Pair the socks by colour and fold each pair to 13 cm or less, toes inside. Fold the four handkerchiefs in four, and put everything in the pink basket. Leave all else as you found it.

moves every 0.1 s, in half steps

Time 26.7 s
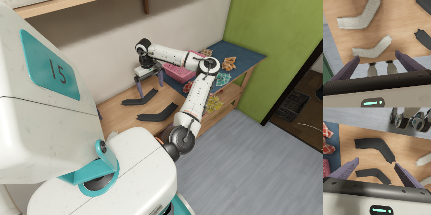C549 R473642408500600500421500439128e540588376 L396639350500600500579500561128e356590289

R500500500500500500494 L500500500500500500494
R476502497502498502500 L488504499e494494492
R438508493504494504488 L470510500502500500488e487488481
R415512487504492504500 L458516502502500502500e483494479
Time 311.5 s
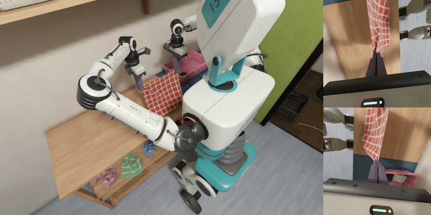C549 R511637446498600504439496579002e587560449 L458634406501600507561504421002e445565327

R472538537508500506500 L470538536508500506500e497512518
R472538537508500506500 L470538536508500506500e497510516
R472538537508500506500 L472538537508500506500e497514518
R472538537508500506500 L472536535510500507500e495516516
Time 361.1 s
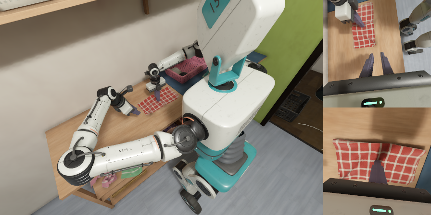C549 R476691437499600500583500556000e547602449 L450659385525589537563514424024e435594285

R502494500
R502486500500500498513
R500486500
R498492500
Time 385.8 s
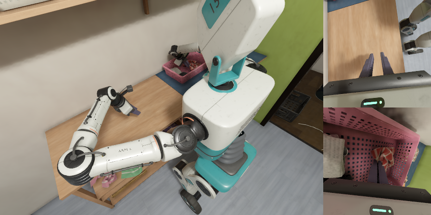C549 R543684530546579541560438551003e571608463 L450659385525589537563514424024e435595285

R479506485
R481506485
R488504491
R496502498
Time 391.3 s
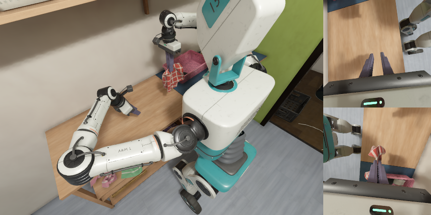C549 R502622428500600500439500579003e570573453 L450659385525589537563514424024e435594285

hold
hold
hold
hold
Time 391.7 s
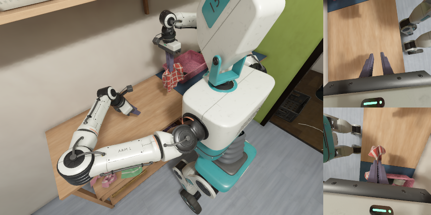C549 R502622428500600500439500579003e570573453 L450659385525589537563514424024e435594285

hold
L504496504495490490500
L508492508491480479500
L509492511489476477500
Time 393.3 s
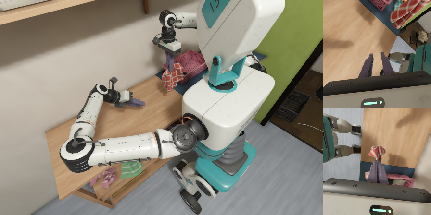C549 R502622428500600500439500579003e570573453 L458652393555575538583448481027e433594293

L511496511489478477500
L511494511489476477500
L512494509489476477500e498516494
L512496509489476477500e498516496
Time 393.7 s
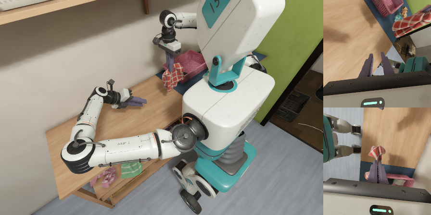C549 R502622428500600500439500579003e570573453 L461651395560568542575433500027e432596293

L511496511489476477503e498516498
L513496511489478477500e498518496
L513496511489478475500e498520494
L513496511489476475500
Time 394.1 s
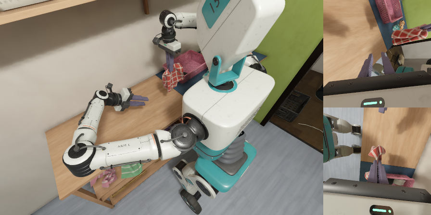C549 R502622428500600500439500579003e570573453 L464650397564560547560422519030e432600292

L513496511489476477500
L514496509485482477500
L513498511481486475500e495512512
L513498511479486475500e495518512
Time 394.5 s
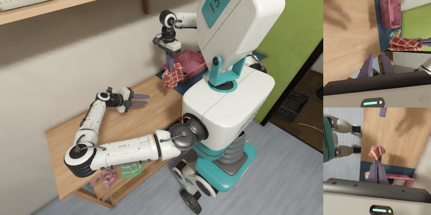C549 R502622428500600500439500579003e570573453 L467650399568555549541416536030e432602292

Re502494498 L513498511479486475500e495520512
L513498511479486473500e495520512
L513498511481486473500e495520514
L515498511481486475500e498520508
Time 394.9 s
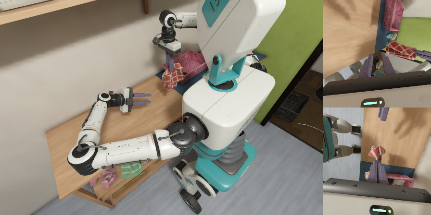C549 R502621428500600500439500579003e571572453 L470649402573548549519417553030e431606295

L515498511479486475500e497518510
L515498513479486475500e498520508
Re500500500 L515498513481486475500e498522508
L515498511481486475500e500522506
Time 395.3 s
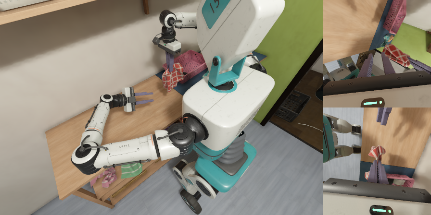C549 R502622428500600500439500579003e571572453 L473649404576541550497425566030e430611297

L515498511479486475503e500522508
L515498513479486473500e500520508
L515498513481486473500e500520506
L515500513481486475500e502526500
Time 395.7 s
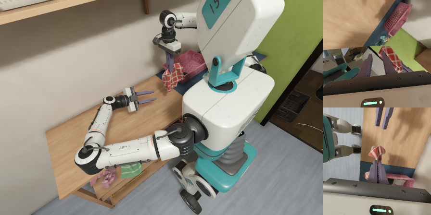C549 R502622428500600500439500579003e570573453 L477649407578534552476439576033e430615298

L515500513479486475500e502524502
L517498511479486475500e502520502
L517500511479486475500e504528496
L515498513481486475500e504524498
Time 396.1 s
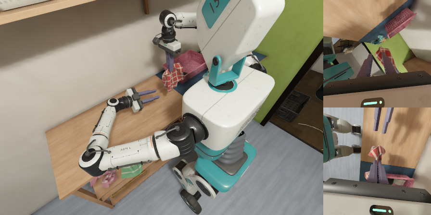C549 R502621428500600500439500579003e570572453 L480648410579527555458458580033e431621298

L515500513481486473500e504522498
L517500513479486473500e504522498
L515500513481488477500e504522498
L510500509489492485500
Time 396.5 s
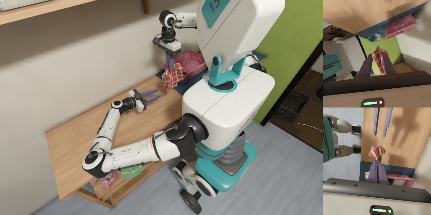C549 R502622428500600500439500579003e570572453 L484648413578521560444479580033e432625298

L504500502
hold
hold
L500500500533508526509e508530496
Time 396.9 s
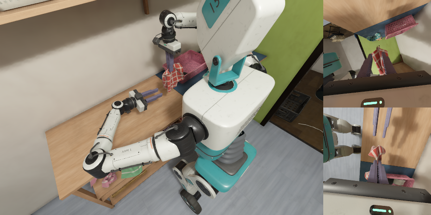C549 R502622428500600500439500579003e570572453 L484648413577521560445476580033e432626298

L500500500563516550517
L500500500573520558500
L500500500573520558525
L498500500573520558500
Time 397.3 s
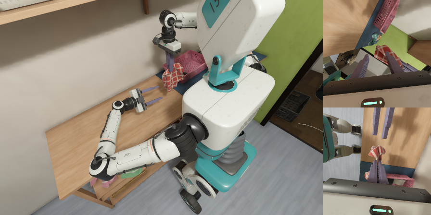C549 R502622428500600500439500579003e570572453 L484648413577521560479419555058e434633297

L500500500575520558509
L500500500575520558500
L500500500573520558508
L500500500573520558500
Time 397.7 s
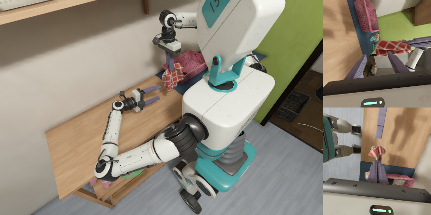C549 R502622428500600500439500579003e571572453 L484648413577521560525403502075e436639297

L500500500573520558508e508520502
L500500500573520558500
L502500500575520558508
L500502500575520556500e510522503
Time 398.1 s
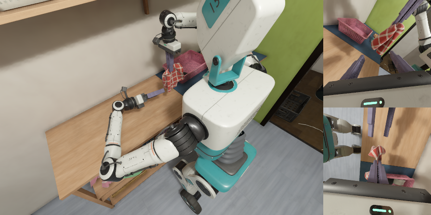C549 R502622428500600500439500579003e571572453 L484648413577521560557437448091e439645298

L500500500573520556509
L500498500573520558500
L500500500569518556500
L500502500542510534500
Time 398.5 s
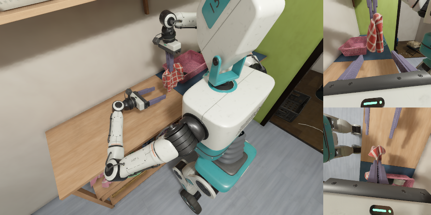C549 R502622428500600500439500579003e570572453 L484648413577521560562497421100e441650299

L500500500513504511500
hold
hold
L513500517
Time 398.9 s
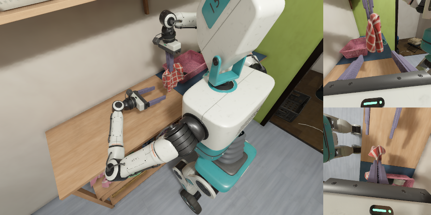C549 R502622428500600500439500579003e570572453 L484648413577521560561500421100e441650300

L524500533
L530502538
L530502534e500504528
L532502530e501502526
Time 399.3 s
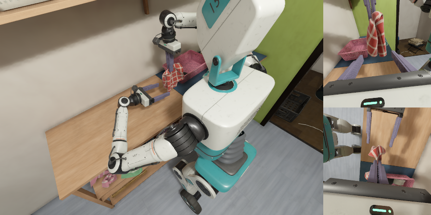C549 R502622428500600500439500579003e570572453 L491648421577521560561500421100e442652307

L533502528e503504524
L533502526
L529502522
L517500513
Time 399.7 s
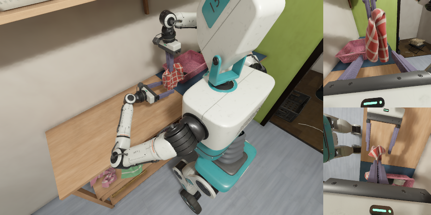C549 R502622428500600500439500579003e570572453 L497649426578521560561500421100e443653313

hold
L500500500
hold
L500500500500500500484
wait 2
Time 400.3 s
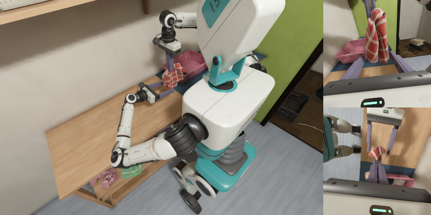C549 R502622428500600500439500579003e570572453 L498649426577521560561500421085e443653313

hold
L500500500500500500484
hold
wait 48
L500500500502500500490
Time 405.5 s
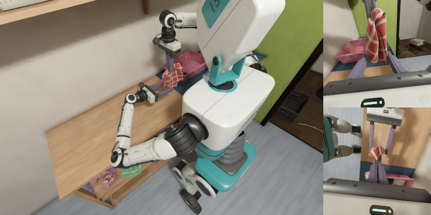C549 R502622428500600500439500579003e570572453 L498649426577521560561500421068e443653313

L500500500502500500490
L500500500500500500490
hold
L500500500500500500490
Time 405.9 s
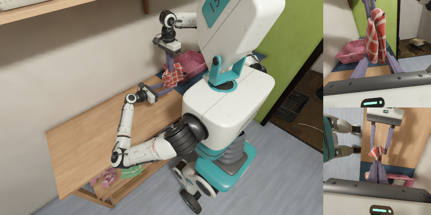C549 R502622428500600500439500579003e570572453 L498649426577521560561500421058e443654313

L500500500500500500490
L500500500500500500495
L500500500500500500504
L500500500500500500490
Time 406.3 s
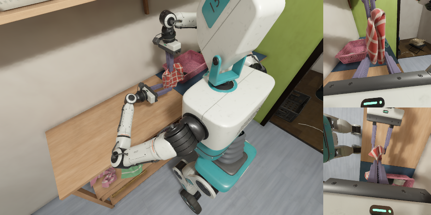C549 R502622428500600500439500579003e570572453 L498649426577521560561500421048e443654313

L500500500500500500490
L500500500500500500490
L500500500500500500490
L500500500500500500496
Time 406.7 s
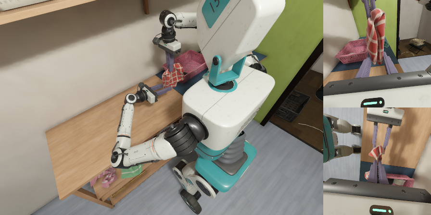C549 R502622428500600500439500579003e570572453 L498649426577521560561500421042e443654313

hold
L500500500500500500490
L500500500500500500495
L500500500500500500490
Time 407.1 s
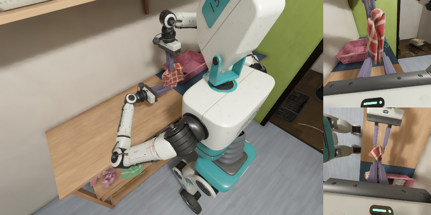C549 R502622428500600500439500579003e570572453 L498649426577521560561500421032e443654313

L500500500500500500490
L500500500500500500490
L500500500500500500496
hold
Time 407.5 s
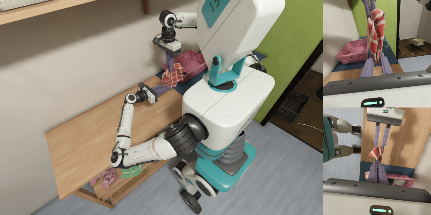C549 R502622428500600500439500579003e570572453 L498649426577521560561500421020e443654313

hold
hold
hold
L500500500500500500491
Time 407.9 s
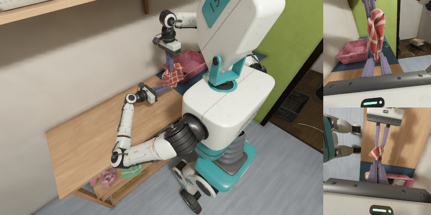C549 R502622428500600500439500579003e570572453 L498649426577521560561500421010e443654313

L500500500500500500491
L500500500500500500495
L500500500500500500495
L500500500500500500495
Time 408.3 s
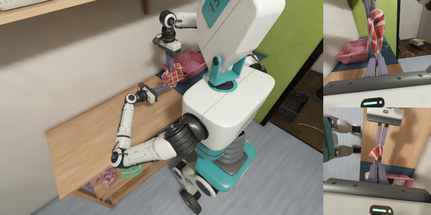C549 R502622428500600500439500579003e570572453 L498649426577521560561500421004e443654313

hold
hold
hold
hold
L500500500500500500490
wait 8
R502496502491500510500 L494494494491500510500
R504492502485500519500 L489488487483500519500
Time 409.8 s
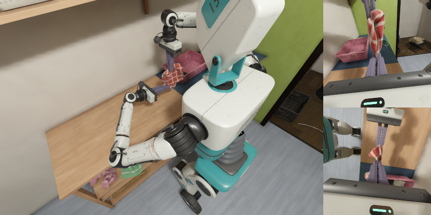C549 R502621428495600496439500579003e572573454 L497648425576527559561500421004e442652313

R508492504481500523500 L487484485481500525500
R506494502481500523500 L487484485483500525500
R504494500481500523500 L487482485483500523500
R504494500483500521500 L487482485481500523500
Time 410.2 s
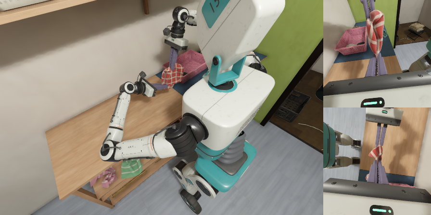C549 R503620429478596483439500579003e585579461 L494644422569548554561500421004e436640316

R504496502483500521500 L487482487481500523500
R504496500483500523500 L489480487483500523500
R504496500481500523500 L489478487483500523500
R504498500481498523500 L491478487481500523500
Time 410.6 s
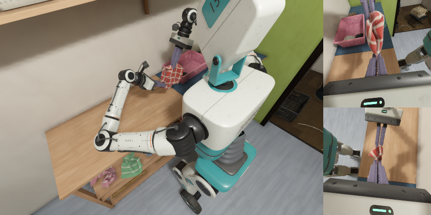C549 R504619429462587470439500579003e596587465 L491640419559566546562500421004e433629322

R502500500483500523500 L491478487481500523500
R502500498483500521500 L491478487483502523500e498438538
R502500496481500521500e550534501 L491474487483502523500e504438538
R502500496481500523500 L491470487481500523500
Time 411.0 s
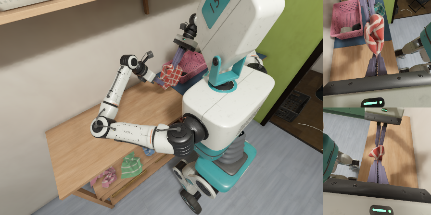C549 R505619429448575459439500579003e607595466 L489634416546581535561500421004e432616330

R502502496483500523500 L493468488481500525500
R502504496483500523500 L493464488483500525500
R502504496483500523500 L491462487483500523500
R502506496483500523500 L493460488483500523500
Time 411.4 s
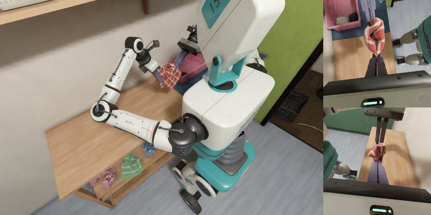C549 R505620428435558451439500579003e618604465 L487626414530593523561500421004e435603340

R500506494481498523500 L493462488481500523500e526428533
R500506494481498523500 L493464490481500523500e529420524
R502506494483500521500 L494468492483500523500e533422520
R502504496483500521500 L496472492483500523500e537428520
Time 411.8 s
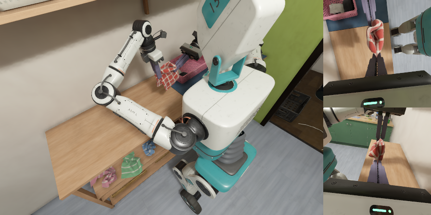C549 R505621426427539444439500579003e627611462 L486619411513599510561500421004e442587346

R500502496483500523500 L496480494483500523500e541436522
R500502500483500521517 L496488498483500521500e541446520
R500502500489500513500 L498494498489500513500e527468513
hold
